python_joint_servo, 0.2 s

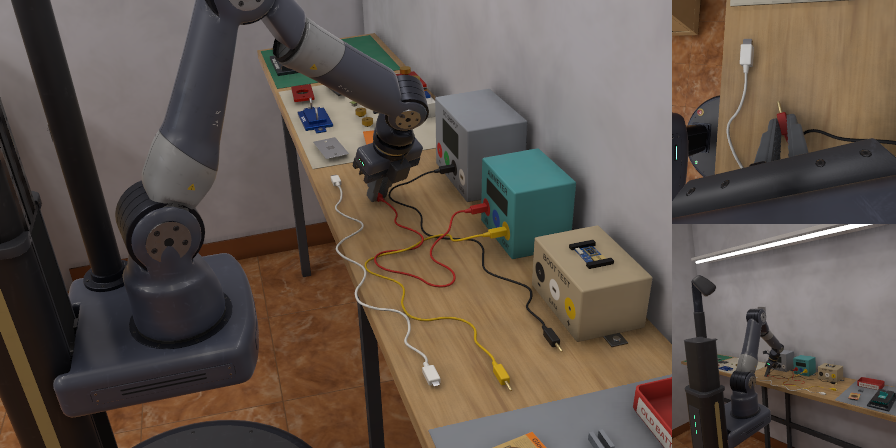R joints -12 32 96 30 59 -114, 435 180 16, -14 40 -90, 94 34 0, 11. Torso joints 371. Base. Camera 167 -1000 674, 13 85 -51, 98 -20 -8
arm.servo_j([-0.217, 0.566, 1.668, 0.517, 1.030, -1.994])
arm.gripper.move(0.011)
torso.move(0.371)
base.move(0.000, 0.000, 0.000)

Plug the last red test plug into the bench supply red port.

arm.servo_j([-0.218, 0.549, 1.677, 0.520, 1.025, -1.964])
arm.gripper.move(0.000)
